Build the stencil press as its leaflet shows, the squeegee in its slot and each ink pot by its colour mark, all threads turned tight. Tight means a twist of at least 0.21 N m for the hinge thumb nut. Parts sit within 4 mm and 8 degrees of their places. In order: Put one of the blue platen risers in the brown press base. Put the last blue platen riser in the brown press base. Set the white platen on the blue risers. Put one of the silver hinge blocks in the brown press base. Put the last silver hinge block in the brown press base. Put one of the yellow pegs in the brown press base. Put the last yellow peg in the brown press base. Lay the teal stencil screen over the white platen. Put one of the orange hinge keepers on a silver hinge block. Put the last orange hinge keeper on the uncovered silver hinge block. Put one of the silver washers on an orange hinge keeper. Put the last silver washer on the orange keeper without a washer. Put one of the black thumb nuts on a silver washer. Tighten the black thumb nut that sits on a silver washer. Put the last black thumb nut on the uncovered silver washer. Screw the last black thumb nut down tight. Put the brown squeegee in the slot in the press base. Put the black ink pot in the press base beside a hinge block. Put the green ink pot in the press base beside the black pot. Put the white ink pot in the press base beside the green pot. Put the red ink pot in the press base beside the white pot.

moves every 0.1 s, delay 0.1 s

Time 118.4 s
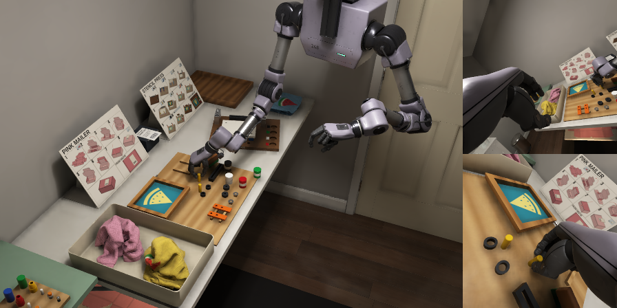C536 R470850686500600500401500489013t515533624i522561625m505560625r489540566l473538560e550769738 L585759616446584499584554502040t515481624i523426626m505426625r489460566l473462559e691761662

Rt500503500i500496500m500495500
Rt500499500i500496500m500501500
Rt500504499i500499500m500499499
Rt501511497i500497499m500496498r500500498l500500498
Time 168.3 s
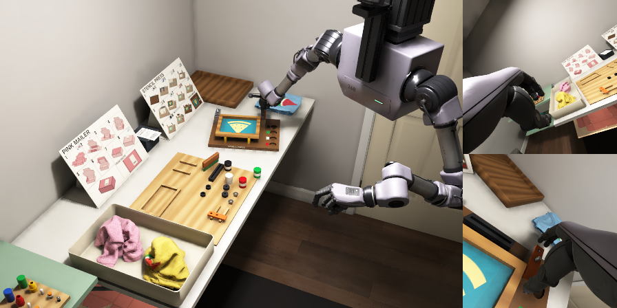C536 R549837808501600500510499600086t515496625i525597625m505597625r489540566l473537560e590730746 L578759532448584513582554480040t515481624i523426626m505426625r489460566l473462559e692760549

R456483464499489500500t500510500i499490500m500490500
R448493459499488499500t500510500i499490500m500489500
R444499456499487500500t500510500i499490500m500489500
R442500455500485500500t500510500i499489500m500489500
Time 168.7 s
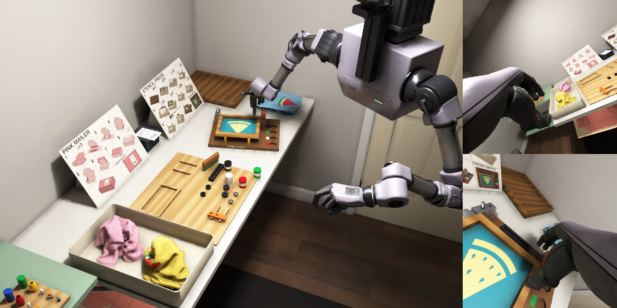C536 R533829796501600500496500600064t515506625i524585625m505586625r489540566l473537560e583718751 L578759532448584513582554480040t515481624i523426626m505426625r489460566l473462559e692761549

R444500456500484500500t500509500i500495500m500493500
R445501456500484500500t500509500i500495500m500495500
R445500456500483501500t500500499i500498500m500498500
R445500454500482501500t501506499i499493499m500494499r500500499l500500499
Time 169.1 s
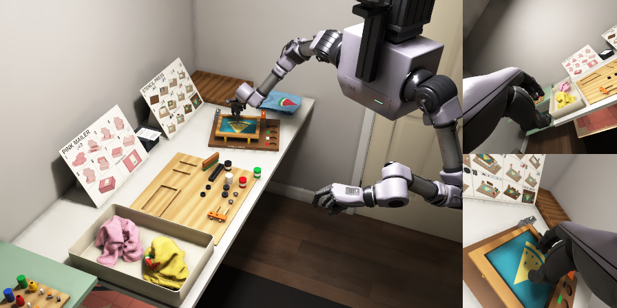C536 R510829777502600501475500597043t515518625i523576625m505575625r489540566l473537560e577726746 L578759532448584512582554480040t515481624i523426626m505426625r489460566l473462559e692761549

R448500452500481500500t500501500i500498500m500498500r500500501l500501500
R451500449500481500500t500503500i500499500m500499500r500500501l500501500
R456500446499480501500t500510499i500496500m500496499r500500498l500500499
R461501443499479501500t500501500i500501500m500501500r500500499l500499500
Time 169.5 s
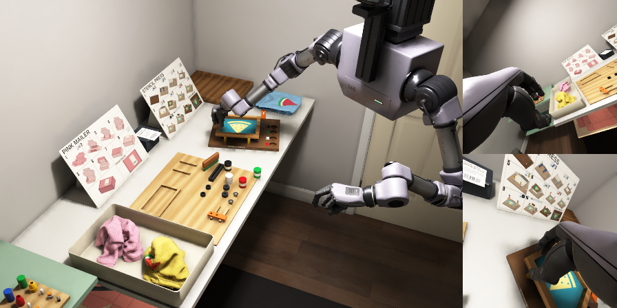C536 R488829757502600501450500587036t515521624i523572625m505572625r489540566l473538559e571738735 L578759532448584512582554480040t515481624i523426626m505426625r489460566l473462559e692761549

R467501439500477501500m500501500r500500501
R472500434500476501500r500500501
R479500432500475500500i500501500r500500501
R486500432500475500500
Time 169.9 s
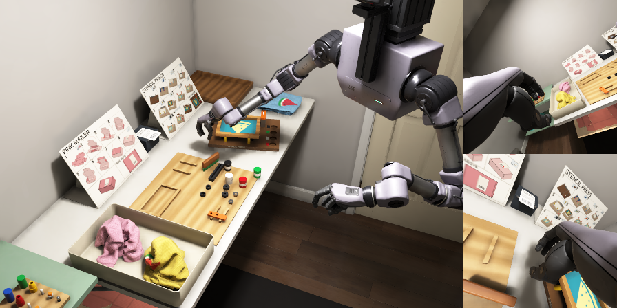C536 R474829732501600501425500566035t515522624i523572625m505572625r489540566l473537559e568748724 L578759532448584512582554480040t515481624i523426626m505426625r489460566l473462559e692761549

R493500431499474501500
R499500431499473501500
R505500431499472500500
R510501431499472500500
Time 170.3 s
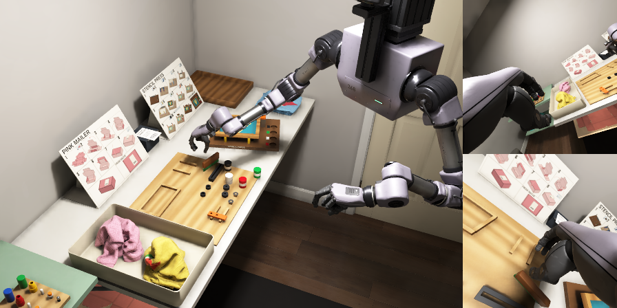C536 R470829703500600501406500534036t515522624i523573625m505572625r489540566l473537559e569756715 L578759532448584512582554480040t515481624i523426626m505426625r489460566l473462559e692761549

R515501432499471500500
R518500430499469500500
R519500432500468499500
R520500434500468499500
